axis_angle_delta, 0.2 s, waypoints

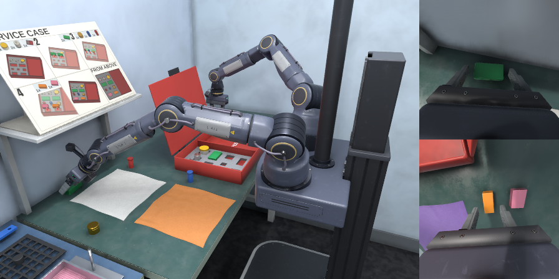R 557 -406 69, 0 1 -100, 100 -6 0, 49. L 810 360 29, 70 9 -71, 13 -99 0, 92. Base. Camera -101 1014 657, 41 -81 -42, -90 -44 -3

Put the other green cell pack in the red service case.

right position: 0.0 0.0 0.0
left position: 0.5 0.1 -0.7
base: 0.0 0.0 0.0
